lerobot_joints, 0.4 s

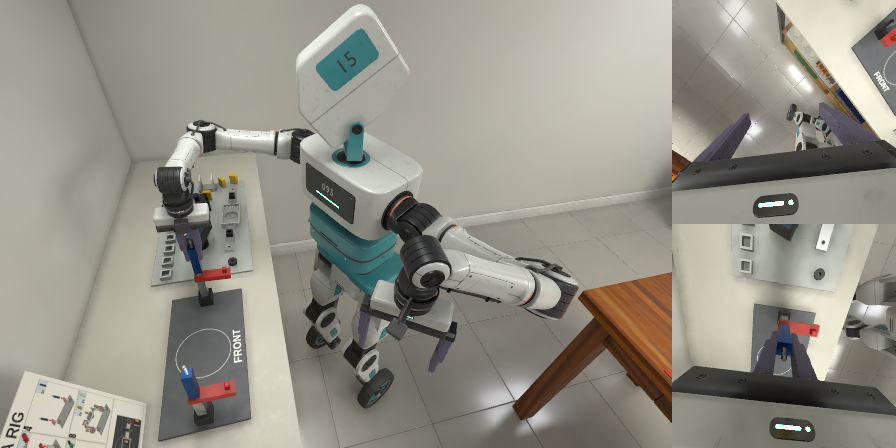R joints 97 39 -85 96 -84 99 -7, 483 -186 228, 2 -1 -100, -89 45 -2, 22. L joints 168 79 -136 111 -66 115 -119, 316 415 348, 0 0 -100, 48 -88 0, 128. Torso joints 399. Base. Camera 654 583 989, -51 -54 -67, -76 65 4
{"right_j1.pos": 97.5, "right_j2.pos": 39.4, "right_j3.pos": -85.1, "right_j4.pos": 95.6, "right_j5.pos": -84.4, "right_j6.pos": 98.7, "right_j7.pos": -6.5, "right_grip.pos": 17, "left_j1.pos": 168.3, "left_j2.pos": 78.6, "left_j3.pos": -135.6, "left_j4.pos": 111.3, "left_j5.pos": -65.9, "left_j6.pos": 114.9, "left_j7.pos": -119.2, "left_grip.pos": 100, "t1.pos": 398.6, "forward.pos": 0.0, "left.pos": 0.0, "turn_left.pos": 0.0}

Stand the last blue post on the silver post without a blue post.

{"right_j1.pos": 96.3, "right_j2.pos": 39.7, "right_j3.pos": -86.3, "right_j4.pos": 96.4, "right_j5.pos": -85.4, "right_j6.pos": 96.8, "right_j7.pos": -6.4, "right_grip.pos": 0, "left_j1.pos": 168.3, "left_j2.pos": 78.8, "left_j3.pos": -135.7, "left_j4.pos": 111.4, "left_j5.pos": -66.0, "left_j6.pos": 114.9, "left_j7.pos": -119.1, "left_grip.pos": 100, "t1.pos": 399.6, "forward.pos": -0.1, "left.pos": 0.0, "turn_left.pos": 0.0}
